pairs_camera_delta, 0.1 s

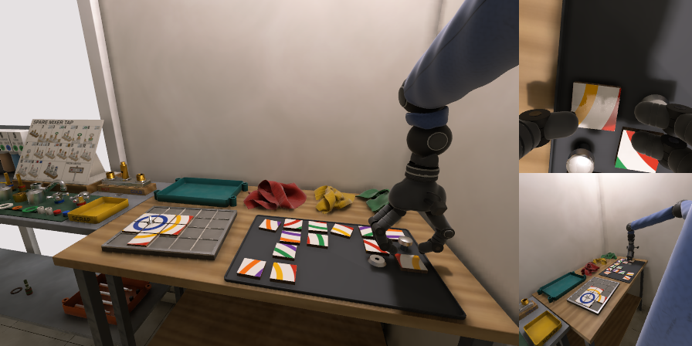R 348 181 574, 0 96 29, -99 -4 13, 51, tips 0 -37 161, 15 36 162, -15 36 162. Base. Camera 390, -1 -96 -29

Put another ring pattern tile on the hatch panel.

position x=+11 y=+11 z=+0 rotation rx=+0.4 ry=+3.5 rz=+0.5 grip=+1 thumb thumb_x=+0 thumb_y=+0 thumb_z=+0 index index_x=+0 index_y=+0 index_z=+0 middle middle_x=+0 middle_y=+0 middle_z=+0 | base forward=+0 left=+0 turn_left=+0.0
